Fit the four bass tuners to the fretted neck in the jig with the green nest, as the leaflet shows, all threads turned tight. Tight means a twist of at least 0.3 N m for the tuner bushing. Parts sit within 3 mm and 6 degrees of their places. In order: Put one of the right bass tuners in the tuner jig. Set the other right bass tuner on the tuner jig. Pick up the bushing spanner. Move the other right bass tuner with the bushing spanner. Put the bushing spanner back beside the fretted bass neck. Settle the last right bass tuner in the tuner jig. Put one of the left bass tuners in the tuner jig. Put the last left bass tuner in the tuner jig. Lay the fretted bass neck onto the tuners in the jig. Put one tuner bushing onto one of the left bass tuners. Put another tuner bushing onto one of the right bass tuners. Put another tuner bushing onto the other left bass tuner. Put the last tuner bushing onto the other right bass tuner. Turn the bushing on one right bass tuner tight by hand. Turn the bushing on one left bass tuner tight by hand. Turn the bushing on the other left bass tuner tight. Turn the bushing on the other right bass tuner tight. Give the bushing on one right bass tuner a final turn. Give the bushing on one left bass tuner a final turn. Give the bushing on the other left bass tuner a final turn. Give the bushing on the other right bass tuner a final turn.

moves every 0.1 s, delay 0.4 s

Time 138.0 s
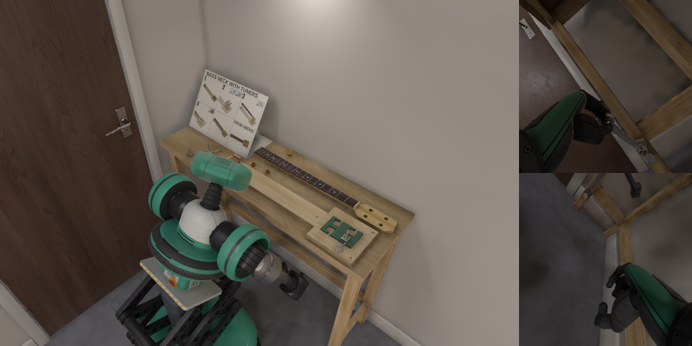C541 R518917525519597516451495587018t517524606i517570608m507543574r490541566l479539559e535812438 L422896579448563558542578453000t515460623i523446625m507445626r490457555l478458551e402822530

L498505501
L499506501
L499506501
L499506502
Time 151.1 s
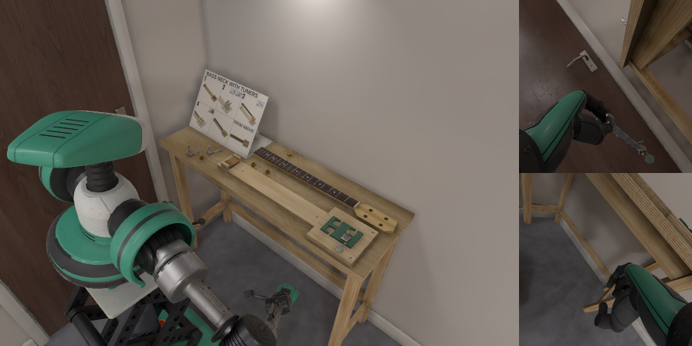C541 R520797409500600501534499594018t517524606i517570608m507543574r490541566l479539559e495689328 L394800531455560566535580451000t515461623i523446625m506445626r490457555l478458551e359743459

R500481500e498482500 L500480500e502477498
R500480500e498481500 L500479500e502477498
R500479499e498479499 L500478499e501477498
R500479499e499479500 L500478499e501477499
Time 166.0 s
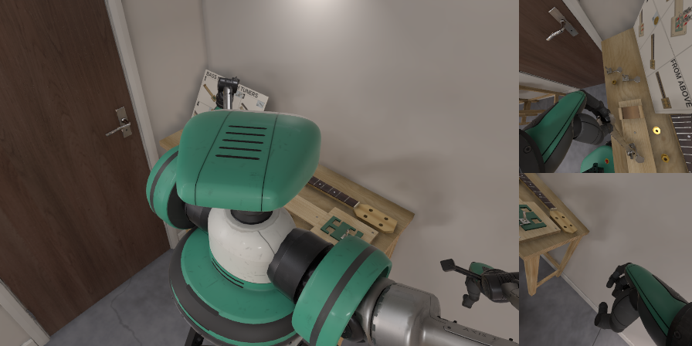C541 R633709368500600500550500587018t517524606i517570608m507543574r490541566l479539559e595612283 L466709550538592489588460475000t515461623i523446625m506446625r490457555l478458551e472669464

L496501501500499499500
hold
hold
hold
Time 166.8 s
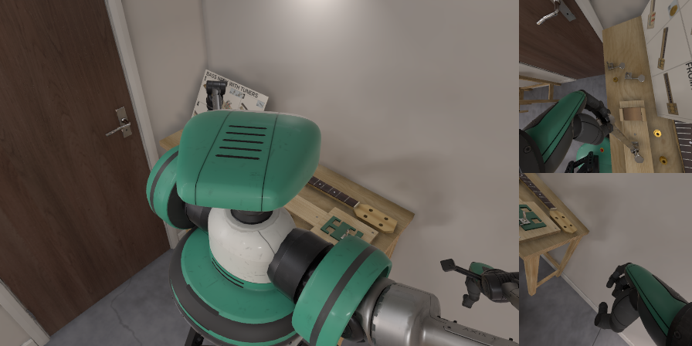C541 R633709368500600500550500587018t517524606i517570608m507543574r490541566l479539559e595612283 L461712551546588490586453481000t515461623i523446625m506446625r490457555l478458551e468667466

L489508498499497494500
L490508499499497495500
L490508499499497494500
L491507498499497494500
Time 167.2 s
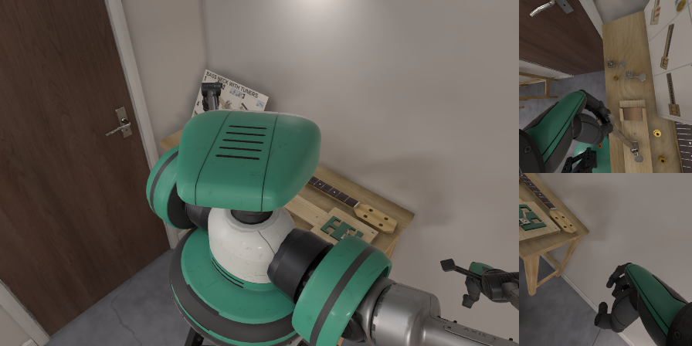C541 R633709368500600500550500587018t517524606i517570608m507543574r490541566l479539559e595612283 L458715550553584490583446484000t515461623i523447625m507446625r490457555l478458551e465667466

L491507497500497494500
L491508496500497494500
L492508496500496493500
L492508495499496493500
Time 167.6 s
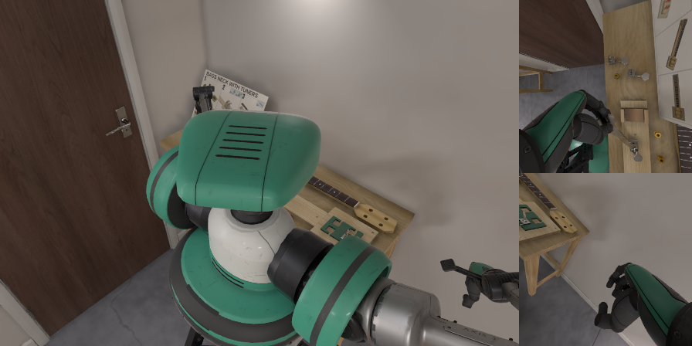C541 R633709368500600500550500587018t517524606i517570608m507543574r490541566l479539559e595612283 L455718550560579491578439489000t515461623i523447625m507446625r490457555l478458551e461666467

L492508495499496494500
L492509495499496494500
L492509495500496493500
L493509495500496493500
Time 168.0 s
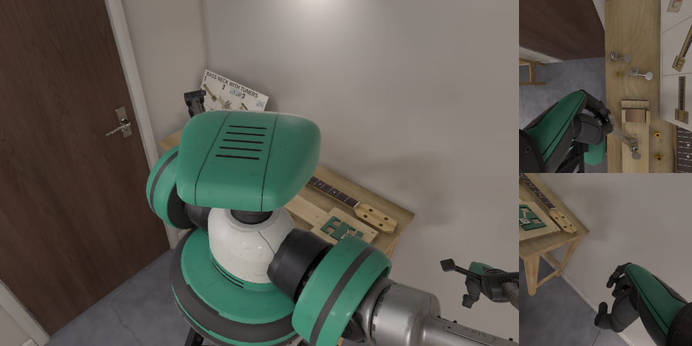C541 R633709368500600500550500587018t517524606i517570608m507543574r490541566l479539559e595612283 L451722548569572494572431493000t515461623i523447625m507446625r490457555l478458551e458668466

L492508495499496493500
L493508495499496494500
L495505497
hold
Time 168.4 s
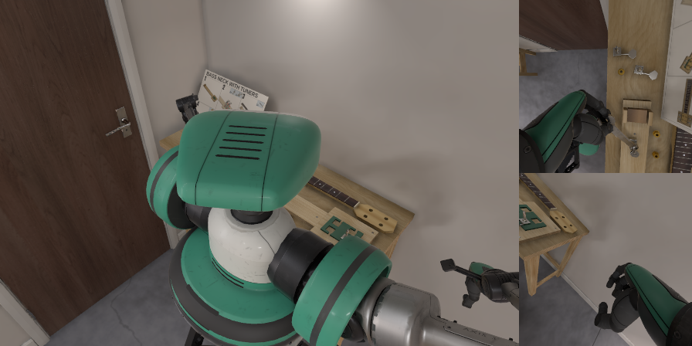C541 R633709368500600500550500587018t517524606i517570608m507543574r490541566l479539559e595612283 L449726546576565498565424497000t515461623i523447625m507446625r490457555l478458551e455670465

L500499500500500500500
hold
hold
L498503498500499498500
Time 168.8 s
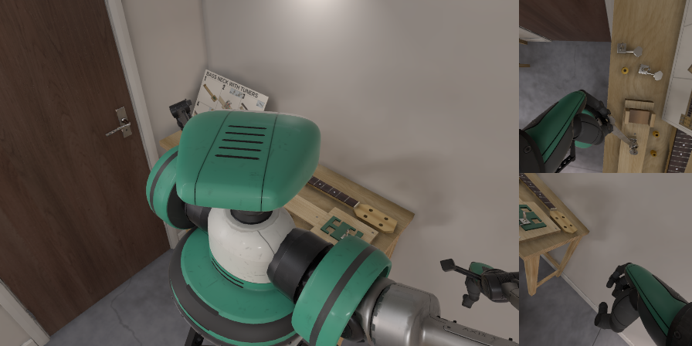C541 R633709368500600500550500587018t517524606i517570608m507543574r490541566l479539559e595612283 L447727545579562499562421500000t515461624i523447625m506446625r490457555l478458551e453671464

L496506496500497495500
L494508494500497494500
L494507495501497495500
L495507495501497495500
L496507495500496495500t507456472m498525483
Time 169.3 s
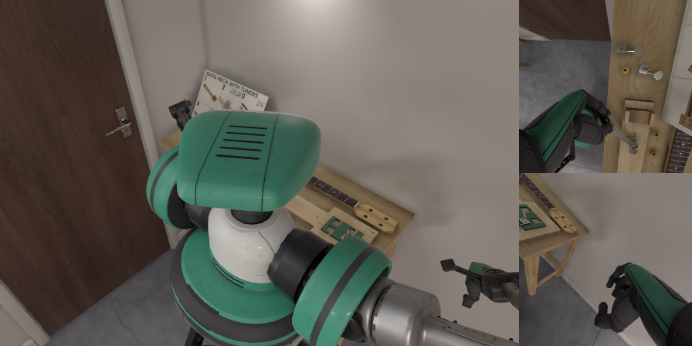C541 R633709368500600500550500587018t517524606i517570608m507543574r490541566l479539559e595612283 L446729544581558501558419501000t515461624i523447625m506446625r490457555l478458551e453672464

L496506494500496494500
L495505494500497494500
L496502495500497495500
L496497496500497496500
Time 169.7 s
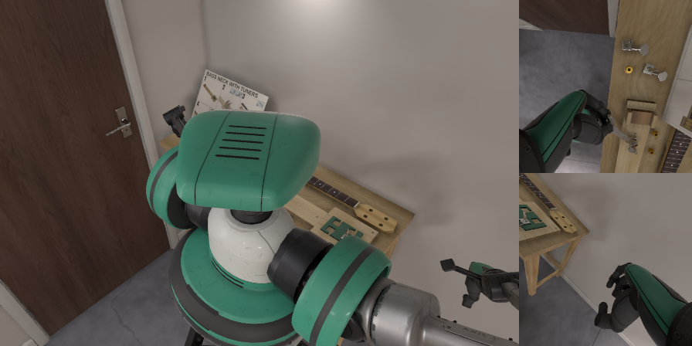C541 R633709368500600500550500587018t517524606i517570608m507543574r490541566l479539559e595612283 L445731543585553505553415503000t515461624i523447625m506446625r490457555l478458551e451674463

L498495497
L499493498
L500492499500500499500
L500492499
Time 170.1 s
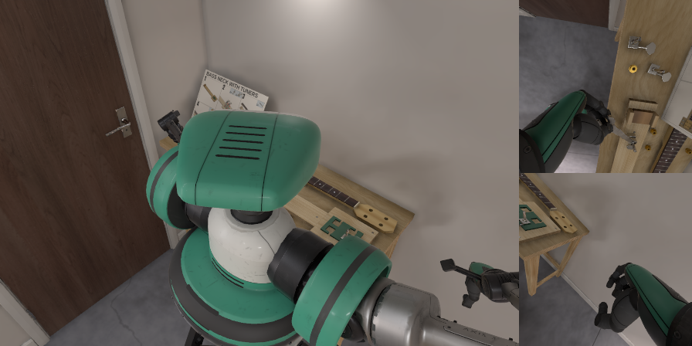C541 R633709368500600500550500587018t517524606i517570608m507543574r490541566l479539559e595612283 L443732541588547509547412505000t515462624i523447625m506447625r490457555l478458551e451676461

L500491499t508455471i493528482m499523484
L500490499
L500489500500499499500
L500487500
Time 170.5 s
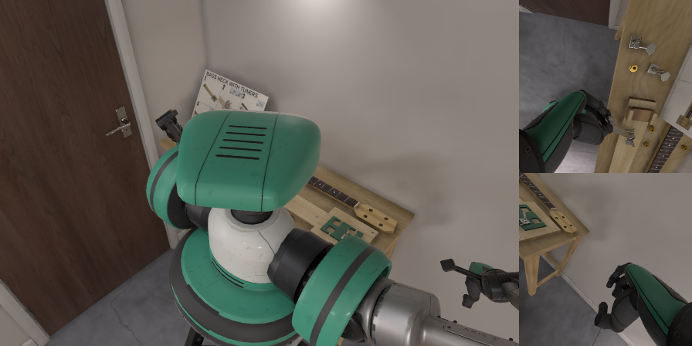C541 R633709368500600500550500587018t517524606i517570608m507543574r490541566l479539559e595612283 L443729540588546510546411505000t515462624i523448625m506447625r490457555l478458551e452677461

L500486500
L499485500
L500486499t508453470m499522486
L500485499
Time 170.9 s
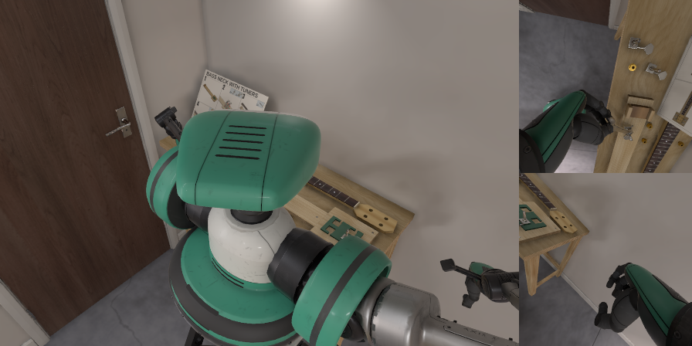C541 R633709368500600500550500587018t517524606i517570608m507543574r490541566l479539559e595612283 L443725540588545510545411506000t515463624i523448624m506447624r490457555l478458551e453677462

L500485499
L500486500t508452469i493526483
L500491500
hold
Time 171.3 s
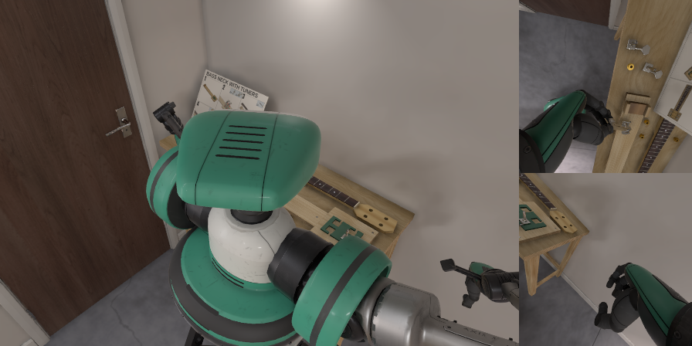C541 R633709368500600500550500587018t517524606i517570608m507543574r490541566l479539559e595612283 L443719540588545510545411506000t515463624i523449624m506448624r490457555l478458551e455676462

hold
hold
L500495500
L500490500
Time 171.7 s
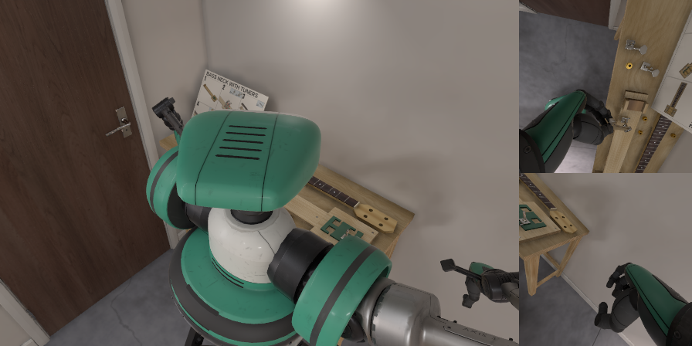C541 R633709368500600500550500587018t517524606i517570608m507543574r490541566l479539559e595612283 L443716540589545510545411506000t514463624i523449624m506448624r490457555l478458551e455675463

L499487500
L500486500
L504484501500502501500
L510482503501504503500i493526484m499521487
L520481506501508507500
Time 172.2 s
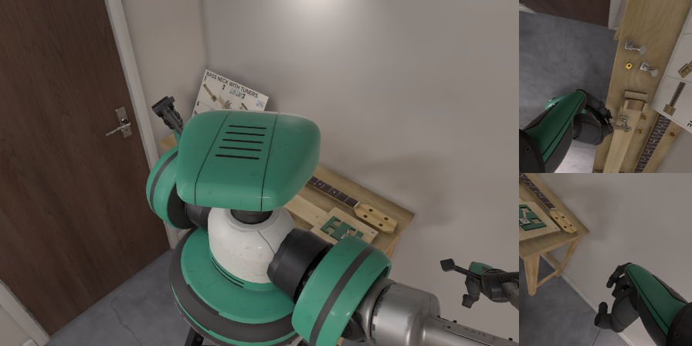C541 R633709368500600500550500587018t517524606i517570608m507543574r490541566l479539559e595612283 L443713540589545510545411506000t514463624i523449624m506448624r490457555l478458551e455674463

L528482508501511510500
L534483509501513512500
L534483510501512512500
L534482510501512511500
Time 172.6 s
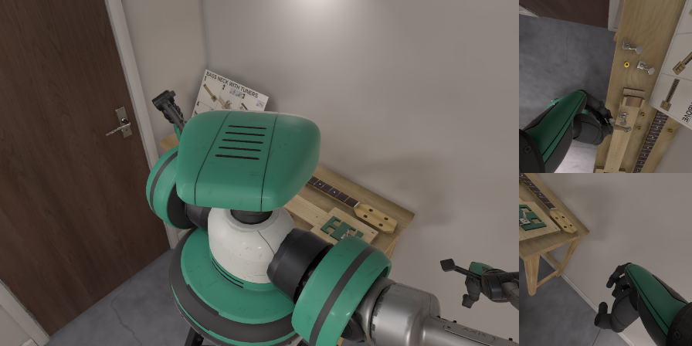C541 R633709368500600500550500587018t517524606i517570608m507543574r490541566l479539559e595612283 L445707541587548508548412503000t514463624i523449624m506447624r490457555l478458551e458672464

L534483509502512511500
L533483509502513511500
L533483508502513511500
L532485505502513510500
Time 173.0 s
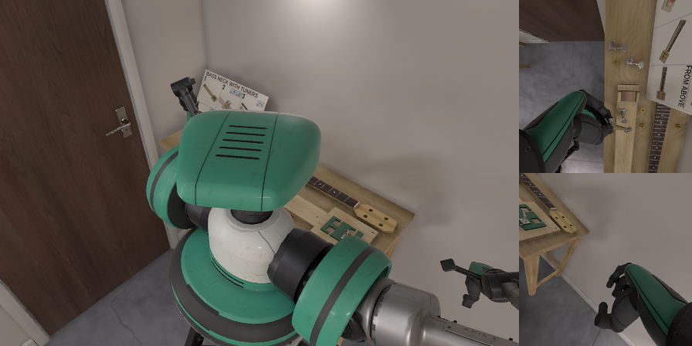C541 R633709368500600500550500587018t517524606i517570608m507543574r490541566l479539559e595612283 L458701544578562494562422493000t514463624i523449624m506447624r490457555l478458551e464667466

L530490501504513510500
L527493498505514508500t509452468
L526495495506515507500
L525495494506515507500
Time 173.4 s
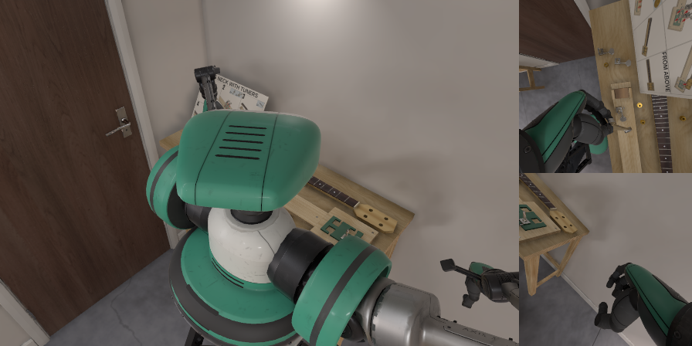C541 R633709368500600500550500587018t517524606i517570608m507543574r490541566l479539559e595612283 L471695548565574482571433479000t514463624i523449624m506447624r490457555l478458551e469660468

L524496494506514507500
L524496494506514507500
L525497493505515507500
L525496493505515507500
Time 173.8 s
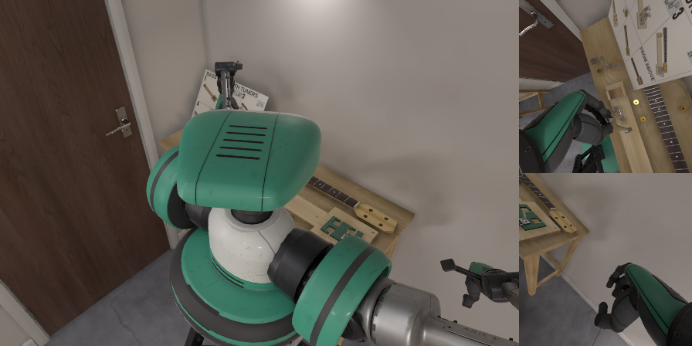C541 R633709368500600500550500587018t517524606i517570608m507543574r490541566l479539559e595612283 L481693546551583477573444460000t514463624i523449624m506447624r490457555l478458551e476664465

L525496494506515507500m499520488
L525496494506515507500
L524496493506515507500
L523496493505514507500
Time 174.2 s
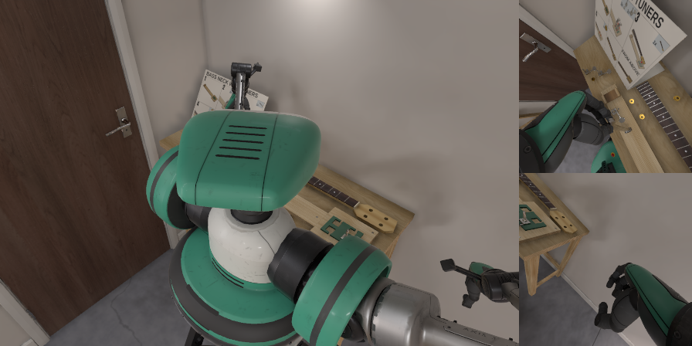C541 R633709368500600500550500587018t517524606i517570608m507543574r490541566l479539559e595612283 L491691544537589474568456442000t514463624i523449624m506447624r490457555l478458551e482668462

L522497493505515506500
L519499494505516504500
L516500494504517501500
L513500494503517500500
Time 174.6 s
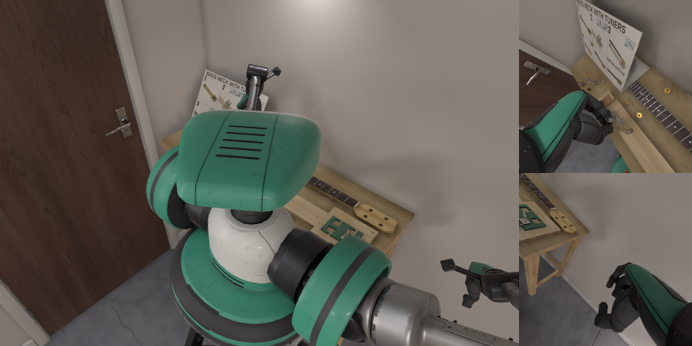C541 R633709368500600500550500587018t517524606i517570608m507543574r490541566l479539559e595612283 L500690542522595476558468425000t514463624i523449624m506447625r490457555l478458551e486672458

L511500494503517500500
L511501494503517500500
L511501494503517499500
L511501495503517499500
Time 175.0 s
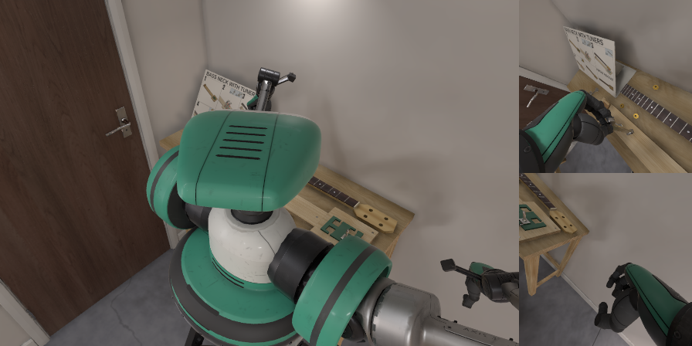C541 R633709368500600500550500587018t517524606i517570608m507543574r490541566l479539559e595612283 L507690539512597479541476412000t514463624i523449624m506447625r490457555l478458551e487676455

L511501495503517499500e494508497
L511501494502517500500e489508500
L510501494502517500500
L510502494503518500500
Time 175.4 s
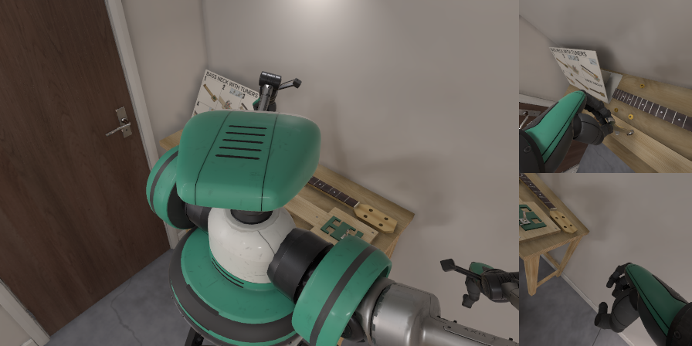C541 R633709368500600500550500587018t517524606i517570608m507543574r490541566l479539559e595612283 L512691537507598481516480403000t514463624i523449624m506447625r490457555l478458551e487680453

L511501494503518499500t509452467i493526484
L511501494503517499500
L511501494503517499500
L511501494503517500500
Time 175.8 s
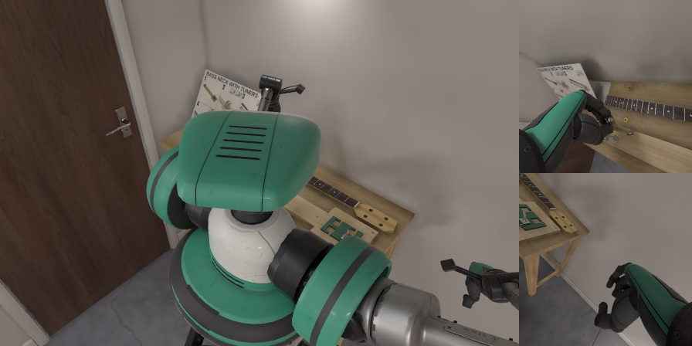C541 R633709368500600500550500587018t517524606i517570608m507543574r490541566l479539559e595612283 L516692535502599483496483401000t514463624i523449624m506447625r490457555l478458551e484683452

L511501494502517500500
L511501495502517500500
L510501495503517499500
L510501494503517499500
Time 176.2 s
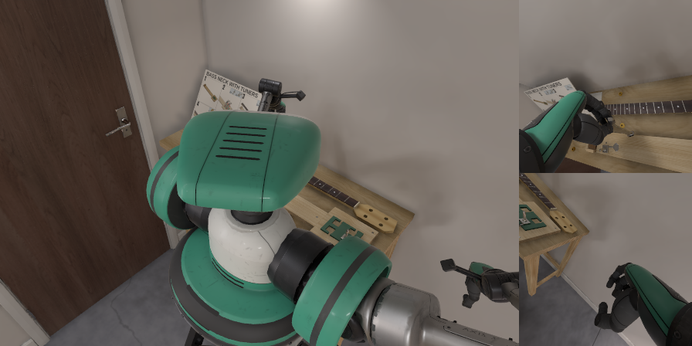C541 R633709368500600500550500587018t517524606i517570608m507543574r490541566l479539559e595612283 L520692533499599488471488405000t514463624i523448624m506447625r490457555l478458551e483685451

L510500494503516499500
L507500496501511500500
hold
hold
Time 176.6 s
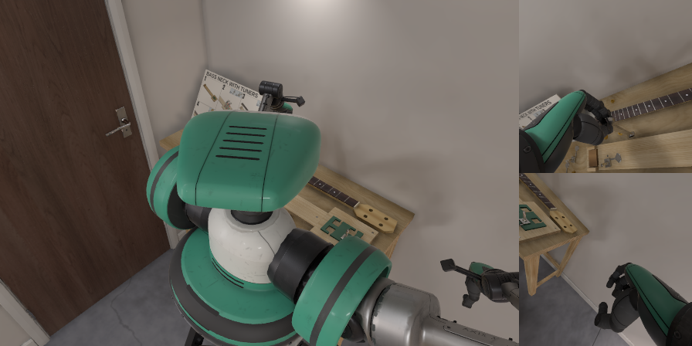C541 R633709368500600500550500587018t517524606i517570608m507543574r490541566l479539559e595612283 L525693531497600492450492414000t514463624i523448624m506447625r490457555l478458551e482687450

hold
hold
hold
R500499500e498499501 Le501502501
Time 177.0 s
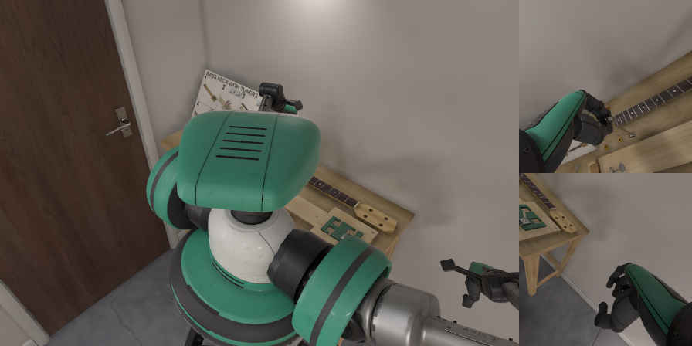C541 R633709368500600500550500587018t517524606i517570608m507543574r490541566l479539559e595612283 L527693530496600494439493421000t514462624i523448624m506446625r490457555l478458551e482686450

Re496499502 L500498500e502505503
Re495500502 Le502507504
Re493501501 Le503508505
Re492502501 Le503508506
R499499499e491505500 Le504510506
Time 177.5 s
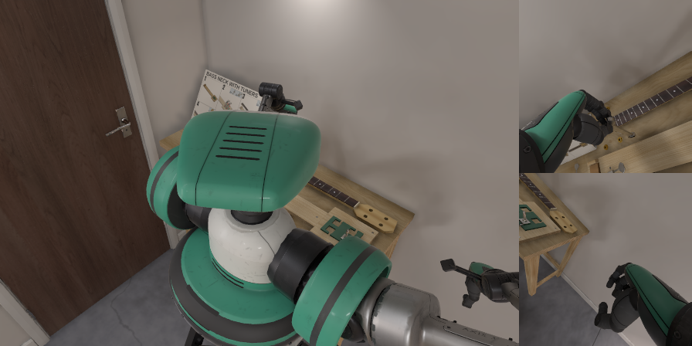C541 R633709368500600500550500587018t517524606i517570608m507543574r490541566l479539559e594612284 L527693530496600494439493421000t514462624i523448624m506446625r490457555l478458551e482687450

Re490508498 Lt510452467e504510507
R500498500e490512496 Le505511508
Re490516495 Le505512509
R500499500e489518494 Le505512510
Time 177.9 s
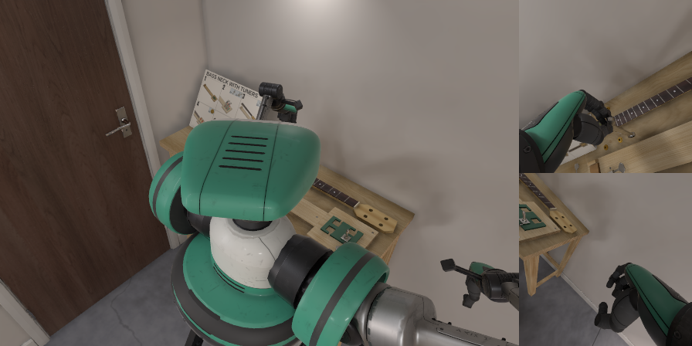C541 R633709368500600500550500587018t517524606i517570608m507543574r490541566l479539559e591613284 L527693530496600494439493421000t514462624i523448624m506446625r490457555l478458551e483691453

Re489519493 L500497500e505512510
Re489520493 Le506511510
Re490521494 Le506511510
Re490521494 Le506511510
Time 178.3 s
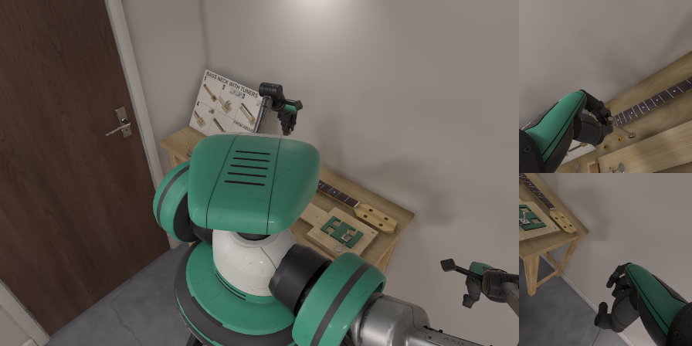C541 R633709368500600500550500587018t517524606i517570608m507543574r490541566l479539559e587619282 L527693530496600494439493421000t514462624i523448624m506446625r490457555l478458551e485696456

Re491521495 Le506511510
Re491521496 Le506511510
R500500499e491522496 Le506511510
Re492522497 Le506510509
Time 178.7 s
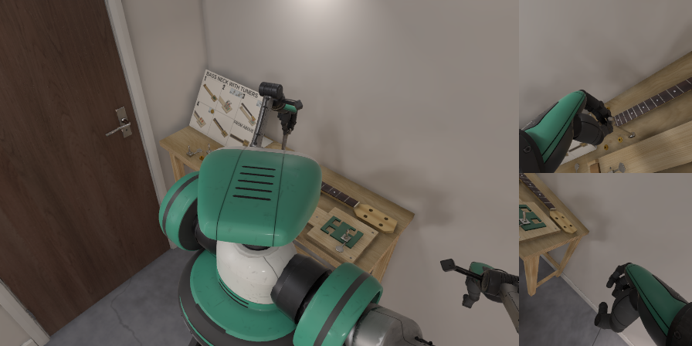C541 R633709368500600500550500587018t517524606i517570608m507543574r490541566l479539559e583627280 L527693530496600494439493421000t514462624i523448624m506446625r490457555l478458551e487701460

Re494519497 L500499500e506508508
R500500500e495516499 Le505507507
Re496514499 L499500500e504506506
Re497512500 Le502506506
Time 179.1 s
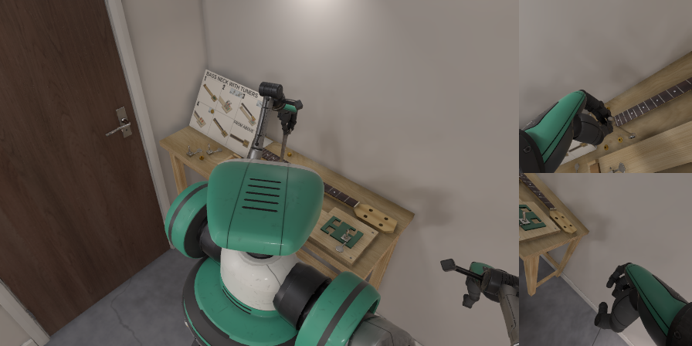C541 R633709368500600500550500587018t517524606i517570608m507543574r490541566l479539559e579635278 L527693530496600494439493421000t514462624i523448624m506446625r490457555l478458551e490705464

R500500500e498510500 L500500500e495505507
R500501500e499507500 Le490504508
Re500504500 L500501500
Lt511452466
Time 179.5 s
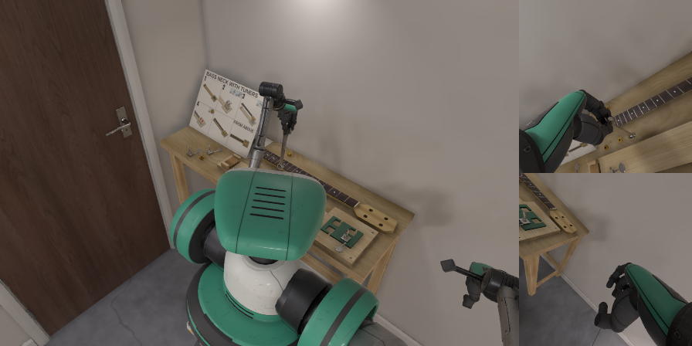C541 R633709368500600500550500587018t517524606i517570608m507543574r490541566l479539559e577641278 L527693530496600494439493421000t514462624i523448624m506446625r490457555l478458551e491708467

hold
hold
L515502502505500502500
L529504504509501503500
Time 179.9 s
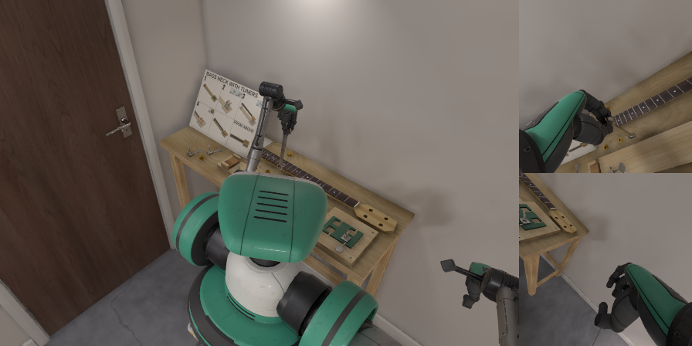C541 R633709369499600500550500587018t517524606i517570608m507543574r490541566l479539559e577643278 L527693530496600494439493421000t514462624i523448624m506446625r490457555l478458551e489708469

L538506505511502504500
L539506505512502504500
L538506505512502504500
L537506505512502503500
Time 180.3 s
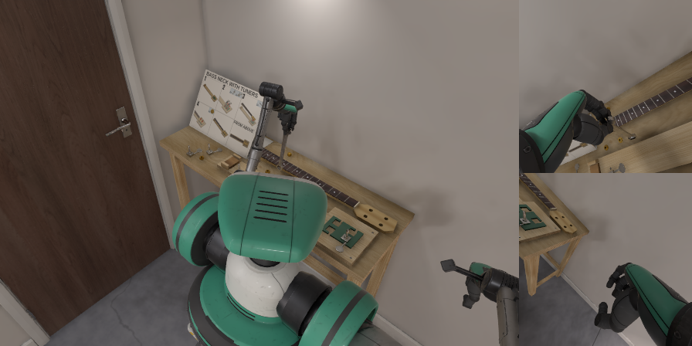C541 R633709368499600500550500587018t517524606i517570608m507543574r490541566l479539559e577643278 L530693531495600498439495421000t515462624i524448625m506446625r490457555l478458551e491709468

L536507505512502503500
L534509504511502503500
L529512503509501502500
L522515503507501502500
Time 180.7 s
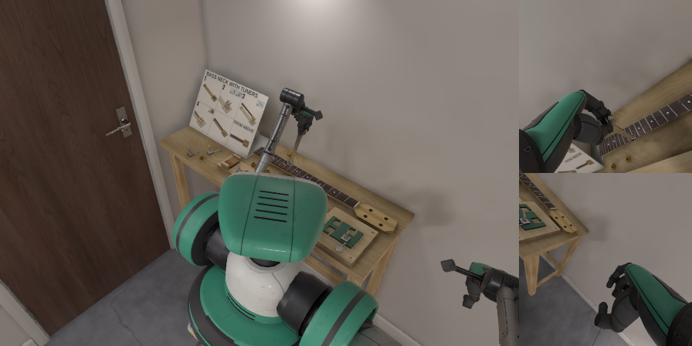C541 R633709368499600500550500587018t517524606i517570608m507543574r490541566l479539559e577643278 L547696534488598516437505423000t515462624i524448625m506446625r490457555l478458551e495709466

L516518502506501501500
L513518502505501501500e495508499
L512518501504501501500e492506502
L511518502504500501500e494505501
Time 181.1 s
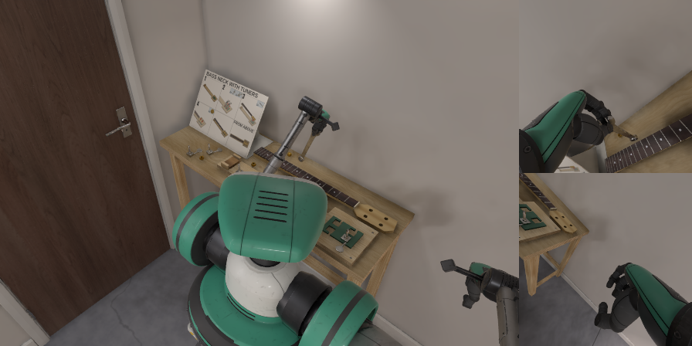C541 R633709368499600500550500587018t517524606i517570608m507543574r490541566l479539559e577643278 L558700536485595527435512425000t515462624i524448625m506446625r490457555l478458551e499710463

L512519501504500501500
L511517501504501501500
L507511500
hold
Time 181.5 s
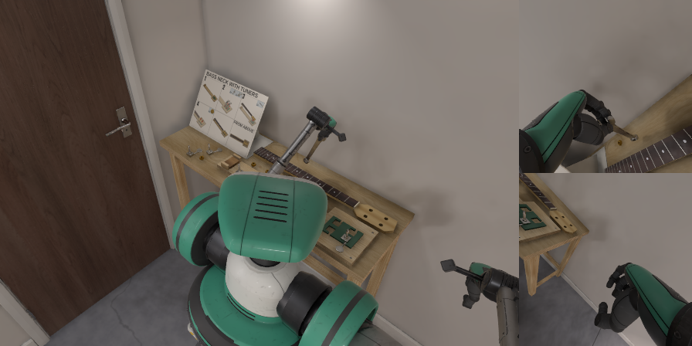C541 R633709368499600500550500587018t517524606i517570608m507543574r490541566l479539559e577643278 L563707537484593533434515426000t515462624i524448625m506446625r490457555l478458551e497712463

L500499500
hold
hold
L500502504
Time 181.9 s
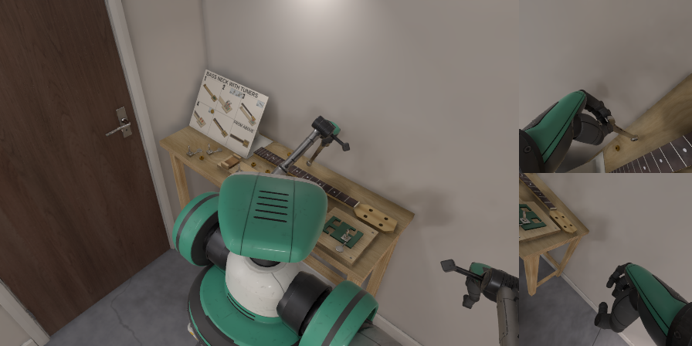C541 R633709368499600500550500587018t517524606i517570608m507543574r490541566l479539559e577643278 L567713538483591537434517427000t515462624i524448625m506446625r490457555l478458551e497714462

L501506508
L501508510
L502508509
L503508503
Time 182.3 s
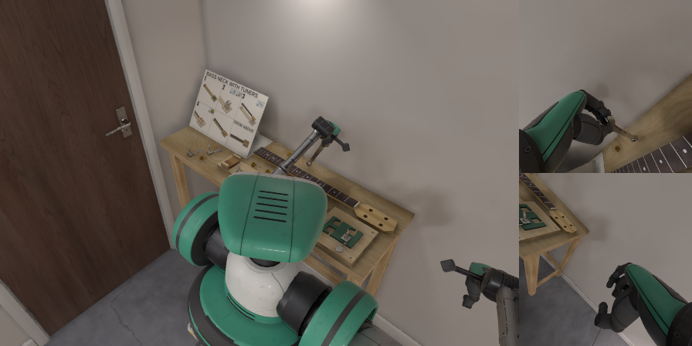C541 R633709368499600500550500587018t517524606i517570608m507543574r490541566l479539559e577643278 L567713538483591537433517427000t515462624i524448625m506446625r490457555l478458551e497714462

L506508497501500500500
L508509492
L510509490502500499500e499506498
L511511489502500498500e495506500
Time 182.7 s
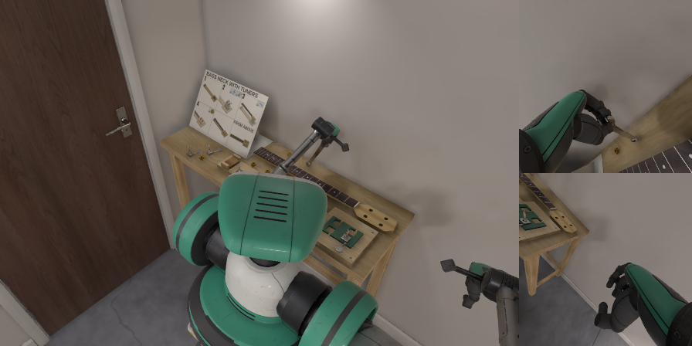C541 R633709369499600500550500587018t517524606i517570608m507543574r490541566l479539559e577643278 L568717541483591537434517427000t515462624i524448625m506446625r490457555l478458551e498713462

L511512489502500498500e495507499
L511514488502500498500
L511515488502500498500
L511516488502500497500t509453467i493528482m499520488
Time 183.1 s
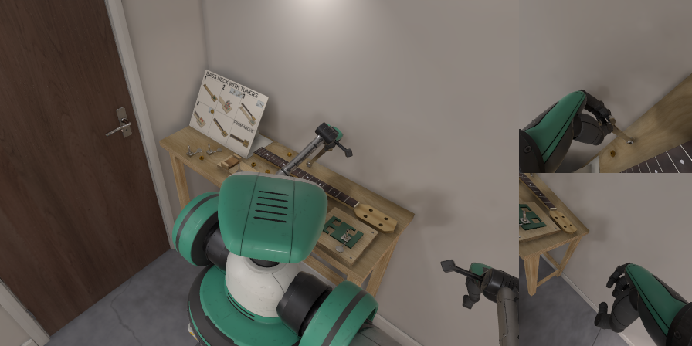C541 R633709368499600500550500587018t517524606i517570608m507543574r490541566l479539559e577643278 L572720538484591539434520428000t515462624i524447625m506446625r490457555l478458551e498716461

L510515489502500497500
L509516490502500497500e496508497
L509516491502500497500e494505500
L509517491502500497500e495506500
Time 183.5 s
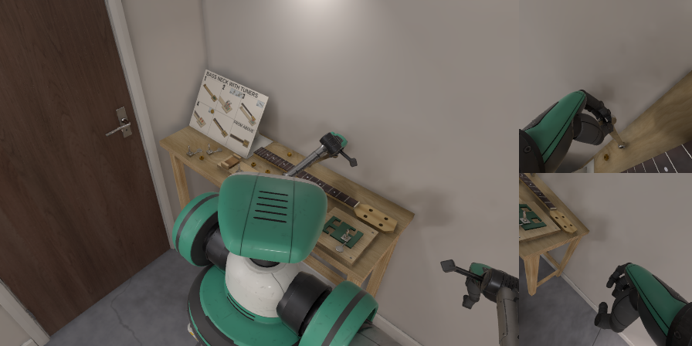C541 R633709368499600500550500587018t517524606i517570608m507543574r490541566l479539559e577643278 L577726533487589543435525429000t516461623i523447625m506446625r490457555l478458551e497719459

L509517491501500497500
L508518492501501497500
L508516493502501498500
L505511495
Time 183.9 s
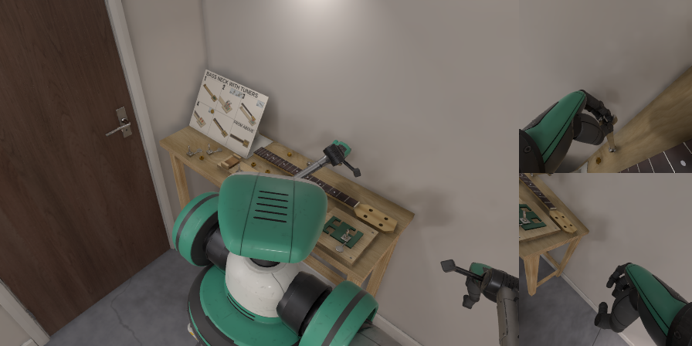C541 R633709368499600500550500587018t517524606i517570608m507543574r490541566l479539559e577643278 L581733529489588546436529429000t516461623i523447625m505446625r490457555l478458551e496722458

hold
Lt507453468i493529482
hold
hold
